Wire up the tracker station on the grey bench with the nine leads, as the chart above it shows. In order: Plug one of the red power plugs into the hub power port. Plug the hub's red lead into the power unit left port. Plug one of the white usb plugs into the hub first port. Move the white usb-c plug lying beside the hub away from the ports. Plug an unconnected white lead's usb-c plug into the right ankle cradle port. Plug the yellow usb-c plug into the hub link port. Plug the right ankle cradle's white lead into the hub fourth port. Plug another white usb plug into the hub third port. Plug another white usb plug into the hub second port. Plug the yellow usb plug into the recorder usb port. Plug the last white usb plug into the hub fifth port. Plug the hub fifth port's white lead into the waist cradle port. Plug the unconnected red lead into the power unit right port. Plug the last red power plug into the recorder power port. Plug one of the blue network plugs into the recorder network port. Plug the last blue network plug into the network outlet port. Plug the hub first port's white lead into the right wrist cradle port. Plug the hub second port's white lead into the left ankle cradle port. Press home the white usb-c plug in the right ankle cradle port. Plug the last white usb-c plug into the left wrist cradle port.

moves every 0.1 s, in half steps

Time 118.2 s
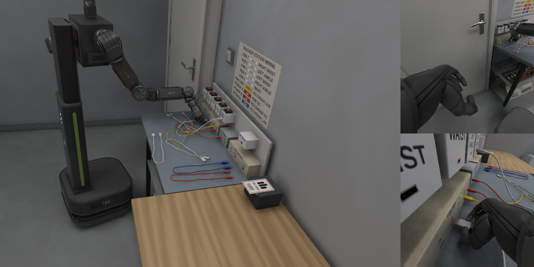C530 R531707651550585518522508403005t513526591i515550593m506538553r491537547l481536542e433663640 L368666768516585450405500470014t514480590i514442591m506463562r492466556l482467550e278637741

R491500496
R492498497
hold
hold
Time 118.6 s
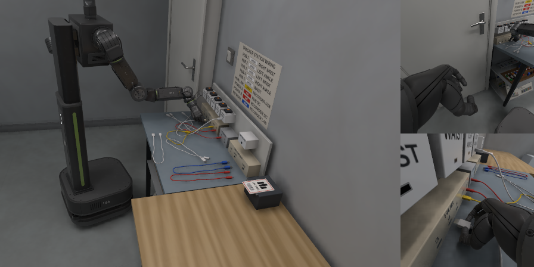C530 R530707651550585518522508403005t513526591i515550593m506538553r491537547l481536542e432663640 L368666768516585450405500470014t514480590i514442591m506463562r492466556l482467550e278637741

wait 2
R499500502494500501500
R501498506489500502500
R501496508483498500500
R501494508483498500500
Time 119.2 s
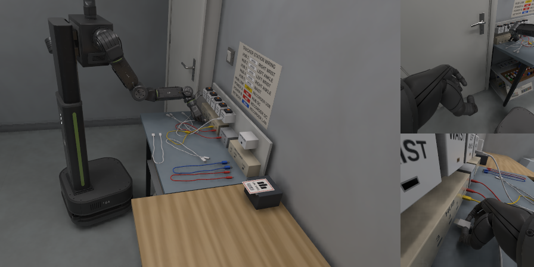C530 R531707652550586515522504402005t513526591i515550593m506538553r491537547l481536542e433663641 L368666768516585450405500470014t514480590i514442591m506463562r492466556l482467550e278637741

R501494506486498499500
R500496503
hold
hold
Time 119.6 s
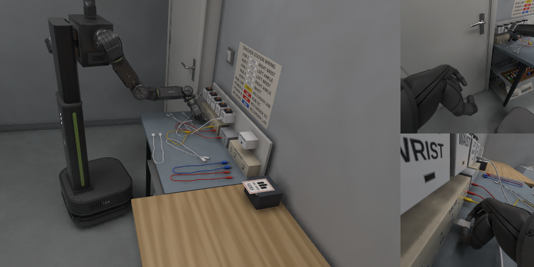C530 R531706652550586510523498403005t513526591i515550593m506538553r491537547l481536542e434662642 L368666768516585450405500470014t514480590i514442591m506463562r492466556l482467550e278637741

hold
R502498501497500500500
R504498501496500502500
R506498502
R509498502
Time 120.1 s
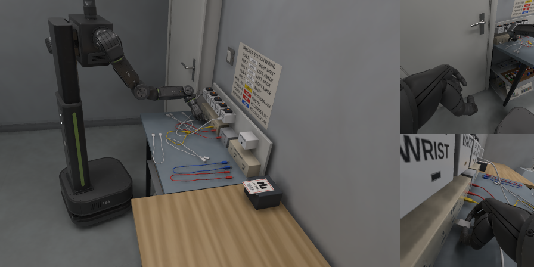C530 R531706653549587508523496403005t513526591i515550593m506538553r491537547l481536542e435661643 L368666768516585450405500470014t514480590i514442591m506463562r492466556l482467550e279637741

R509500502497500500500
R509500502
R507498500
Rt504516492i503485490
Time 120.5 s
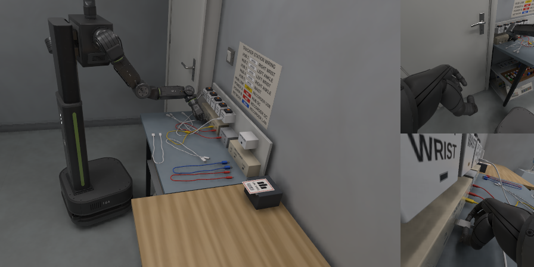C530 R532706653549587507522495403005t512526591i515550593m506538553r491537547l481536542e436660643 L367666768516585450405500470014t514480590i514442591m506463562r492466556l482467550e279637741

Rt505518490i504483488
Rt505520489i504481486
Rt506522487i505479484
Rt506524485i505478482
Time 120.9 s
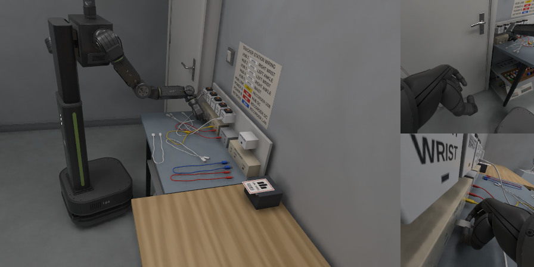C530 R533706653549587507523495403005t512526591i515550593m506538553r491537547l481536542e437660643 L367666768516585450405500470014t514480590i514442591m506463562r492466556l482467550e279637741

Rt506525484i505477481
hold
Ri505477481
Rt506527481i506475478
R500498500
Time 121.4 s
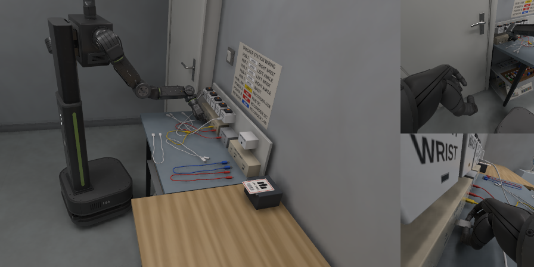C530 R533706653549587507523495403005t512527591i515550593m506538553r491537547l481536542e437660643 L367666768516585450405500470014t514480590i514442591m506463562r492466556l482467550e279637741

R498498499i506474477
hold
R500500497
R503500500502502497500
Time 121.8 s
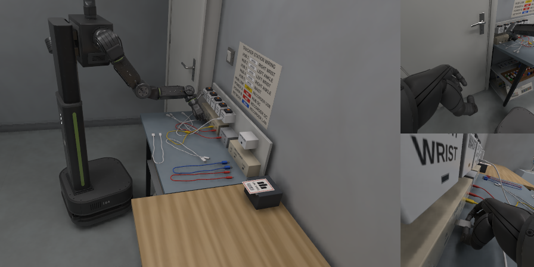C530 R532706653549587507523495403004t512527591i515550593m506538553r491537547l481536542e436661643 L368666768516585450405500470014t514480590i514442591m506463562r492466556l482467550e279637741

R504500501504506495500
R507498500503508492500
R509498502503510490500
R512500504504510485500
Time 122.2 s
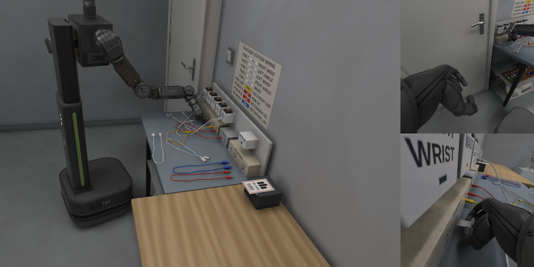C530 R533706653551586507520496402004t511527591i515551593m506538553r491537547l481536542e437660644 L367666768516585450405500470014t514480590i514442591m506463562r492466556l482467550e279637741

R512500504504510485500
R512500504504508488500
hold
hold
